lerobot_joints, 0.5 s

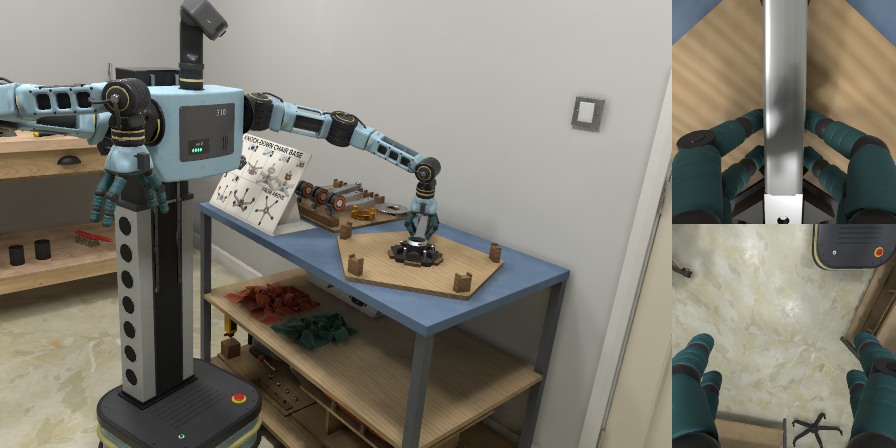R joints 54 105 -39 126 107 -98 -65, 324 -400 1045, 0 0 -100, 0 100 0, 112, tips 19 -66 131, 19 66 131, -19 66 131, -19 -66 131. L joints 77 57 -97 47 -92 73 13, 510 561 812, -5 14 -99, 94 35 0, 24, tips 19 20 130, 19 -20 131, -19 -21 131, -19 21 130. Torso joints 678. Base. Camera 1244 -1074 1398, -52 80 -31, 82 56 7
{"right_j1.pos": 54.3, "right_j2.pos": 105.3, "right_j3.pos": -39.1, "right_j4.pos": 125.6, "right_j5.pos": 106.7, "right_j6.pos": -97.7, "right_j7.pos": -64.6, "right_grip.pos": 100, "right_thumb_x.pos": 18.6, "right_thumb_y.pos": -65.9, "right_thumb_z.pos": 131.2, "right_index_x.pos": 18.6, "right_index_y.pos": 65.7, "right_index_z.pos": 131.2, "right_middle_x.pos": -18.6, "right_middle_y.pos": 65.7, "right_middle_z.pos": 131.2, "right_ring_x.pos": -18.6, "right_ring_y.pos": -65.7, "right_ring_z.pos": 131.2, "left_j1.pos": 76.8, "left_j2.pos": 56.5, "left_j3.pos": -97.2, "left_j4.pos": 46.7, "left_j5.pos": -91.6, "left_j6.pos": 73.3, "left_j7.pos": 12.8, "left_grip.pos": 21, "left_thumb_x.pos": 18.6, "left_thumb_y.pos": 20.0, "left_thumb_z.pos": 130.5, "left_index_x.pos": 18.6, "left_index_y.pos": -20.1, "left_index_z.pos": 130.8, "left_middle_x.pos": -18.6, "left_middle_y.pos": -20.9, "left_middle_z.pos": 131.5, "left_ring_x.pos": -18.6, "left_ring_y.pos": 21.0, "left_ring_z.pos": 130.5, "t1.pos": 678.5, "forward.pos": 0.0, "left.pos": 0.0, "turn_left.pos": 0.0}

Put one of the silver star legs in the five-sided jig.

{"right_j1.pos": 54.3, "right_j2.pos": 105.1, "right_j3.pos": -39.1, "right_j4.pos": 125.5, "right_j5.pos": 106.6, "right_j6.pos": -97.8, "right_j7.pos": -64.5, "right_grip.pos": 100, "right_thumb_x.pos": 18.6, "right_thumb_y.pos": -65.8, "right_thumb_z.pos": 131.2, "right_index_x.pos": 18.6, "right_index_y.pos": 65.7, "right_index_z.pos": 131.2, "right_middle_x.pos": -18.6, "right_middle_y.pos": 65.7, "right_middle_z.pos": 131.2, "right_ring_x.pos": -18.6, "right_ring_y.pos": -65.7, "right_ring_z.pos": 131.2, "left_j1.pos": 76.6, "left_j2.pos": 56.3, "left_j3.pos": -97.2, "left_j4.pos": 46.4, "left_j5.pos": -91.6, "left_j6.pos": 73.0, "left_j7.pos": 12.7, "left_grip.pos": 28, "left_thumb_x.pos": 18.6, "left_thumb_y.pos": 24.9, "left_thumb_z.pos": 130.8, "left_index_x.pos": 18.6, "left_index_y.pos": -24.8, "left_index_z.pos": 130.8, "left_middle_x.pos": -18.6, "left_middle_y.pos": -25.5, "left_middle_z.pos": 131.6, "left_ring_x.pos": -18.6, "left_ring_y.pos": 26.1, "left_ring_z.pos": 130.6, "t1.pos": 678.4, "forward.pos": -0.2, "left.pos": 0.0, "turn_left.pos": 0.0}
